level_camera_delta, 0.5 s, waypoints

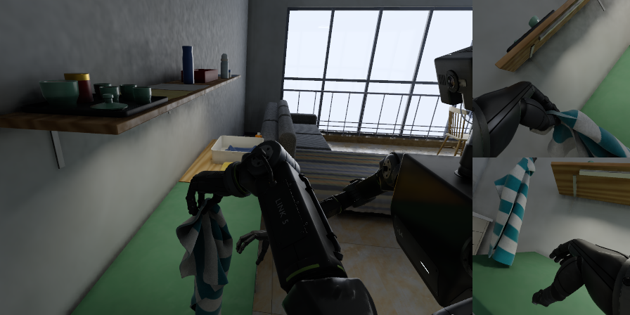R 58 624 720, -53 70 -48, -79 -62 -3, 67, tips 13 0 104, 18 79 106, 3 79 105, -11 79 102, -24 80 90. L -68 292 485, -33 93 17, 83 37 -41, 0, tips 12 -30 105, 18 -42 105, 3 -43 107, -10 -38 103, -23 -40 92. Base. Camera 1500, 1 35 94, 100 -2 0

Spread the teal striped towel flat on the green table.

R514498496473529489500i500500500m500500500r500500500l500500500 L490484518500489500499t508455469i496527484m502516490r500500500l500500500 B500500500
